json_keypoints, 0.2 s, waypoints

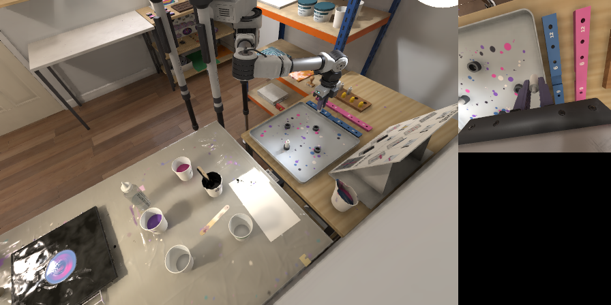R 674 -89 88, 0 0 -100, 42 91 1, 17. Base. Camera 750 -942 774, -37 48 -79, 85 51 -9
{"arm": {"points": [673.7, -89.2, 207.6, 666.3, -105.2, 87.5, 681.6, -72.0, 87.7]}, "base": [0.0, 0.0, 0.000]}

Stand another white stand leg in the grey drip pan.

{"arm": {"points": [642.0, -132.6, 207.6, 637.3, -140.6, 87.5, 645.6, -122.5, 87.6]}, "base": [-0.7, -0.4, 0.000]}
